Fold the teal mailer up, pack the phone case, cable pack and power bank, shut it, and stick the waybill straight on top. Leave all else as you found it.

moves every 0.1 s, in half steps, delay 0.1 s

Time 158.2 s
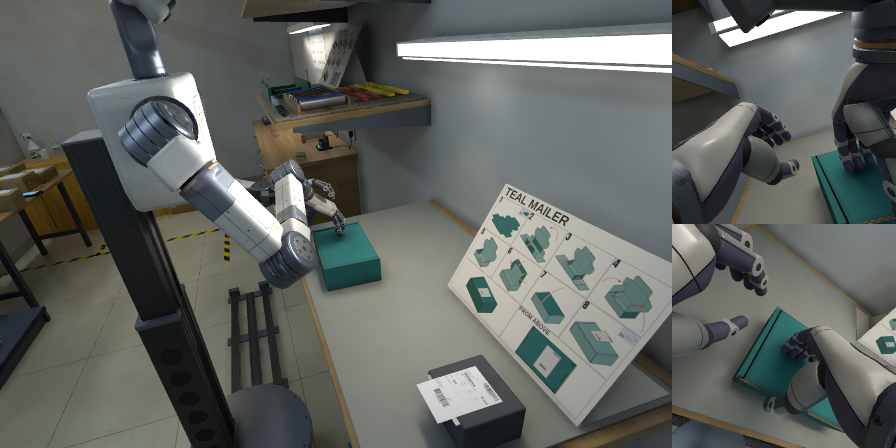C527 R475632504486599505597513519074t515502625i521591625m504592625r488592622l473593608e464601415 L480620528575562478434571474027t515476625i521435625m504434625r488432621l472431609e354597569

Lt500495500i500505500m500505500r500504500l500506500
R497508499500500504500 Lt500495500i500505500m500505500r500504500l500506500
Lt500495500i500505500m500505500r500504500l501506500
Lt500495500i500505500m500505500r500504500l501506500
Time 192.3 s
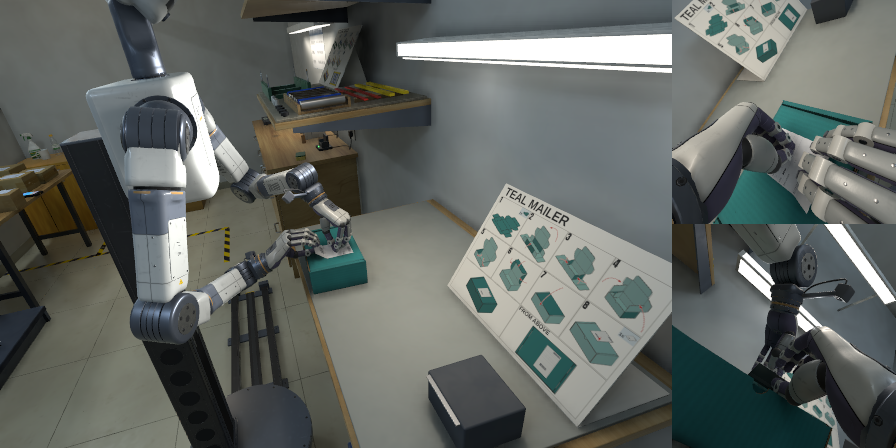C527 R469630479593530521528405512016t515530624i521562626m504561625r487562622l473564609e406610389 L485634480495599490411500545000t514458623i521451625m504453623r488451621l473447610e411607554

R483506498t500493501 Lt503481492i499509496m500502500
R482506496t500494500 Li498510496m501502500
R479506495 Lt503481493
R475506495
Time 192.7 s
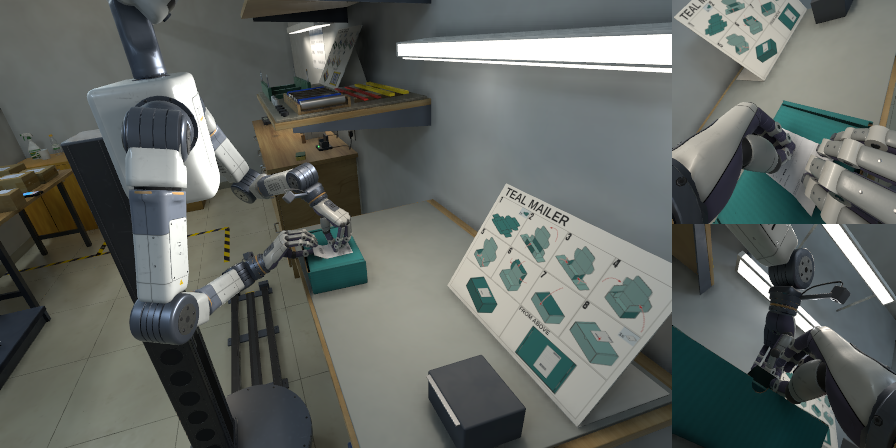C527 R468630479593530521528405512017t516529625i521562626m504561625r487562622l473564609e406610388 L485634480495599490411500545000t514457623i521452625m504454623r488451620l473447610e411607554

R476506497t499494500
R478506498t498494499
Rt498493499
hold
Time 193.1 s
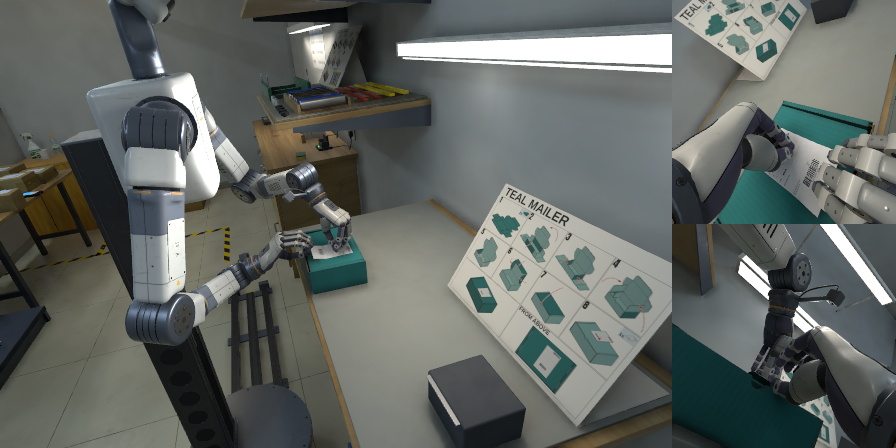C527 R464630478593530521528405512018t515529624i521562626m504561625r487562622l473564609e404610388 L485634480495599490411500545000t514456623i520450625m505453623r488450621l473447610e411607554

Rt499493501 Lm500502499
R492502498 L498516505t504482492
R466500491 L498496505
R454512486500496509500 L505484504500492500500
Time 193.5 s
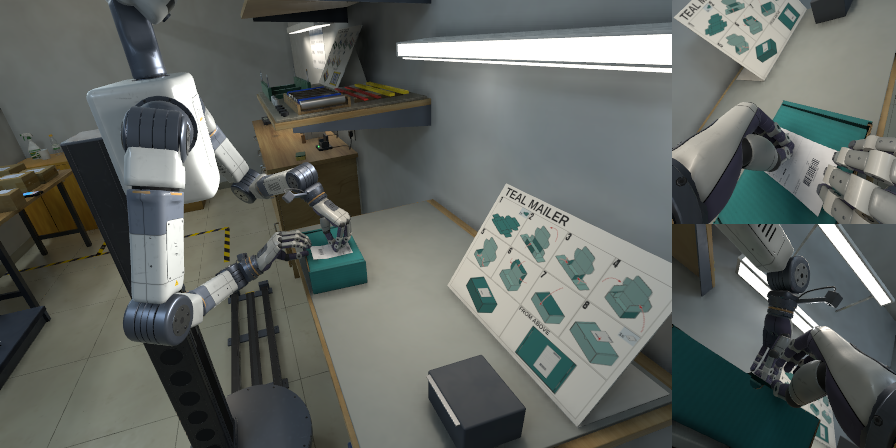C527 R462630477593530521528405512019t514528624i521562626m504561625r487562622l473564609e402609387 L485634480494599491411499545000t514456623i520449626m504452624r488449621l473447610e411607554

R456534485498488522500t500495501 L515478503495480491500
R467554486496484527500t500493502 L520486499493472486500
R476566485497482529500e509488470 L520500496493470486500
R490566490497486524500t500476506e514494479 L520516499494476489500e477512483
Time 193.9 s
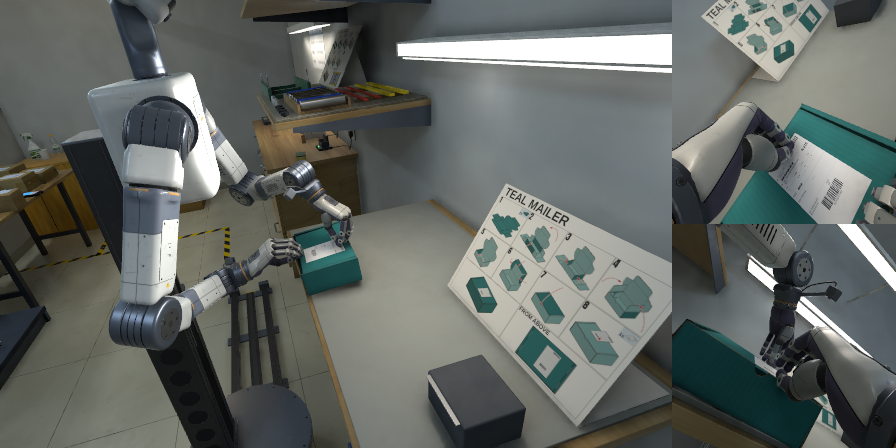C527 R456637476586543529540410515000t516553617i521562626m504561625r487562622l473564609e401606381 L489630480504599486405508529000t514455623i520449626m504453623r488451620l473447610e408609550

R504558495496492518500t500464509e514500493 L516534501496486493500e480508492
R508548498t500454513i500497499e509502500 L504538498498494496500t503484493
R503544496495496507500t500446514e505502502 L488528495500498500500t503483493
Rt501441515m500495499 L477516494
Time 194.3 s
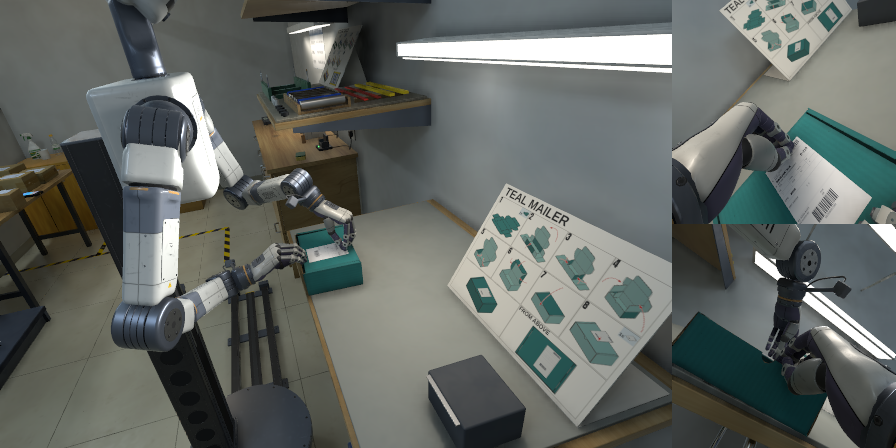C527 R458640476582547532544412515000t517562610i522567626m504566626r487564622l473564609e403606380 L490633480509598485403513522000t514455623i520449626m504452623r488449621l473447610e405610549

Rt501438514m500494499 L475516495
Rt502437514m500494499r500498499 L479516495
Rt500452516i499497499m500497499l500499500
Rt498469515i499494499l500496500
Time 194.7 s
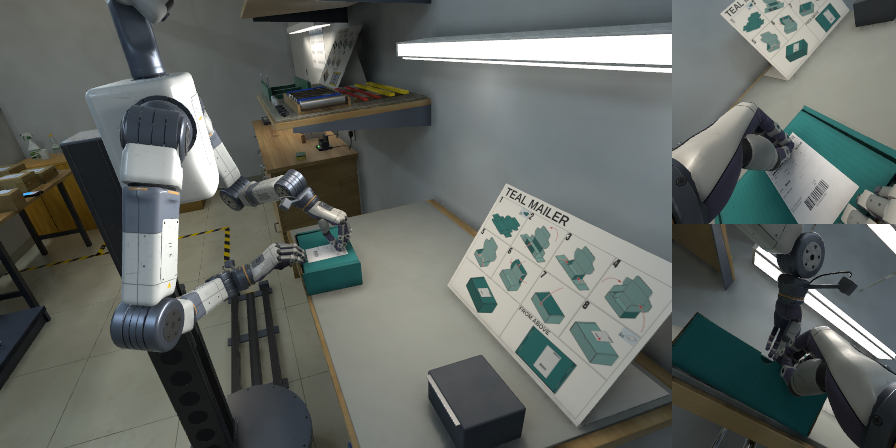C527 R457639476582546532544411515000t518561610i522566626m504565626r487563621l473564609e403606380 L487633479511598486403513522000t514455623i520449626m504451624r486443623l473447610e402611549

Rt498475514
Ri499493498r500499500
Rt498473514
R504538498r501498500
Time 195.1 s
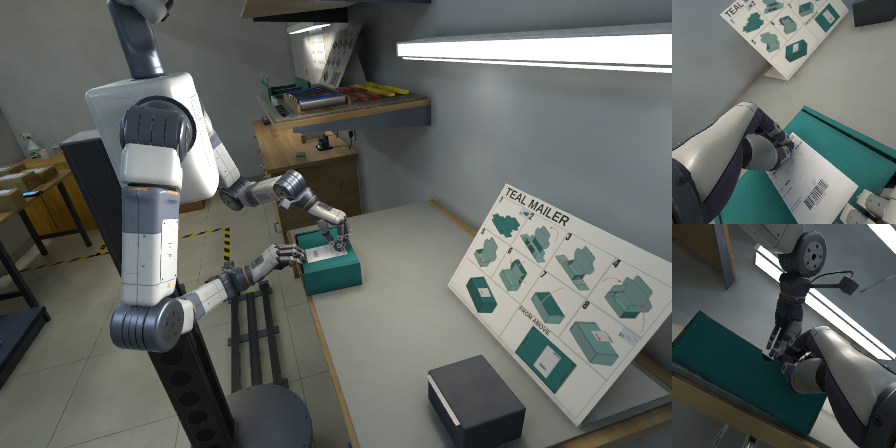C527 R457640476583546532544411516000t517565609i521568626m504568626r487565622l472562610e403606380 L486633479511598486404514523000t514455623i520449626m504451624r486443623l473447610e402611549

Lt502493496i501507497m500501500
Lt501502499i501502499m499499501
Rr500498499 Lm499498501
R505524497 Lt500501500i500501500
R505502497 L499518498
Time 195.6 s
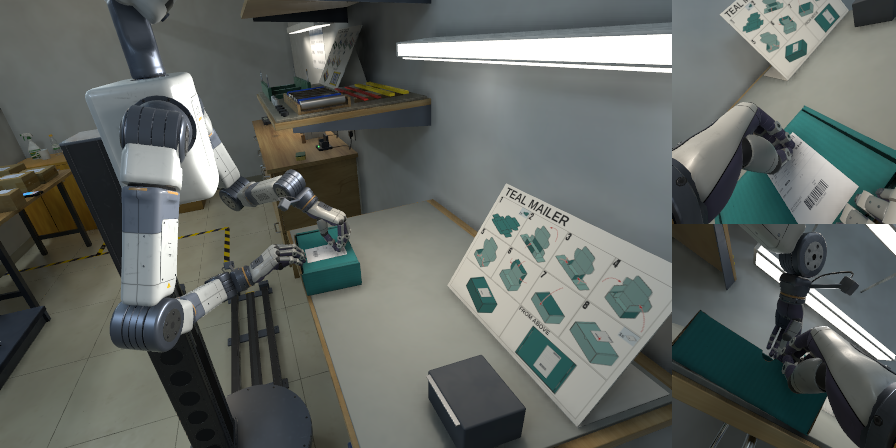C527 R457640475583547532544412516000t518565609i521568626m504568626r488565622l472562610e403606380 L486633479510598486404513523000t514458622i522449626m503451624r487443623l473447610e402611549

R504480498
R502460499t498476511i500491498m500496499l500499500 L499518498
R489456497t498474510i500497500m500499500r500498500l500504500
R468466492t498477506 L496516500t501492497i499506498m500499501
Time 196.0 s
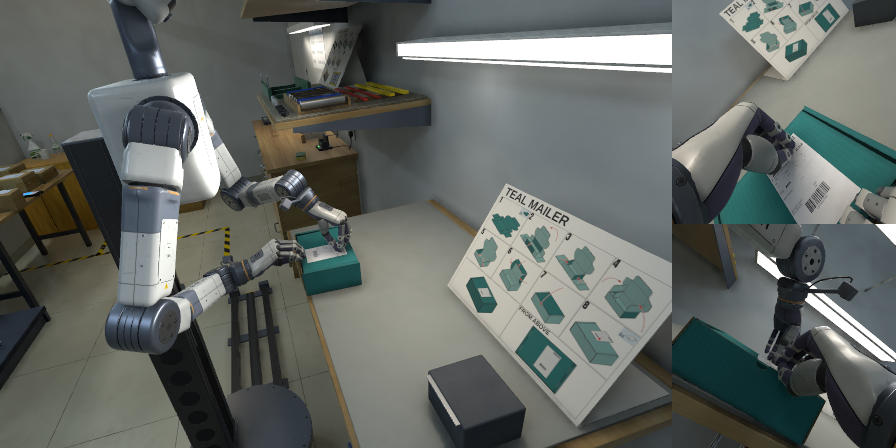C527 R457634475581550532546413518002t516543621i521560624m504562625r488564621l473560610e401604376 L487633479510598486403513523000t514458623i522449626m504452623r487446622l473447610e402611549

R467484493t499491502 Lt502484494i499510496m500502500
R482498496t500499500 Lt502482493i498511495
Li498511495m501502499
Lt503485493
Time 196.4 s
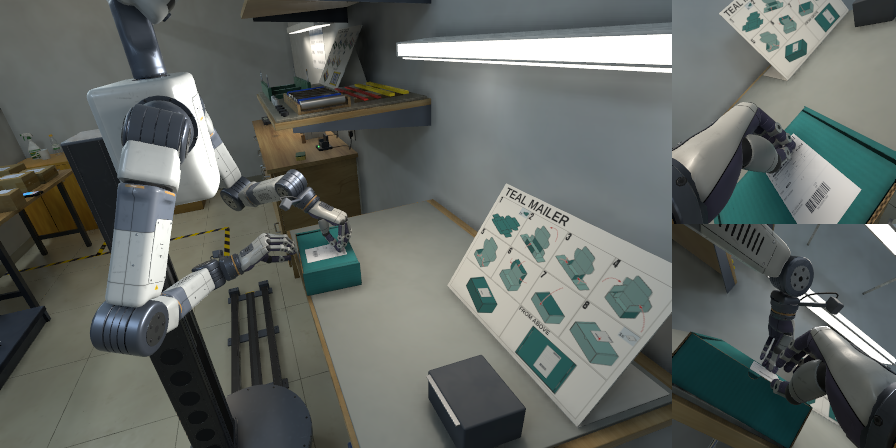C527 R452631474581550532546413518016t515531625i521561625m504562625r488562621l473564610e398602375 L487633479510598486403513523000t514454622i522449626m503452623r487446622l473447610e402611549

R500500500t500501500 L500500500500500500500m501502499
R500500500 Lt503485493m500503499
L502502499t503485494
Lt502486493
